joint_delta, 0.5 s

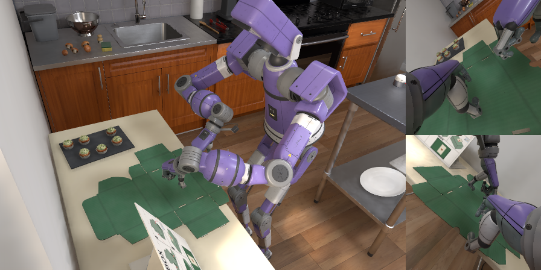R joints 72 35 -83 133 12 -92 78, 388 -23 894, 9 1 -100, 98 19 9, 29, tips 16 17 107, 16 77 108, 6 44 74, -10 40 66. L joints 71 20 -45 79 70 -77 -44, 534 22 891, 0 0 -100, -15 99 0, 29, tips 16 -17 107, 16 -77 107, 6 -43 74, -10 -41 66. Torso joints 457. Base. Camera 947 782 1772, -46 -65 -60, -84 54 5

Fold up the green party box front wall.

R500501501499502503499500t500500500i500500499m500500500r500500500 L476479489424504536407501t500500500i500500500m500500500r500500500 B500500500
